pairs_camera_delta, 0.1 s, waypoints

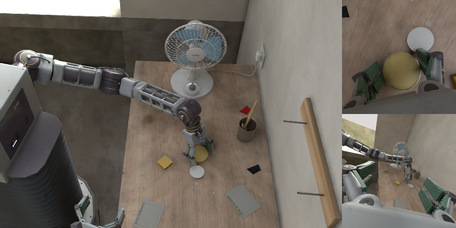R -206 286 1241, 36 -68 64, 93 29 -22, 112. L 123 172 1663, 23 79 57, -73 52 -43, 91. Camera 1424, 2 -63 -78

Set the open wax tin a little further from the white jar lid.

R: position x=+0 y=+0 z=+0 rotation rx=-0.1 ry=+0.0 rz=+0.0 | L: position x=+0 y=-1 z=+0 rotation rx=-0.3 ry=-0.3 rz=+0.2 grip=-12
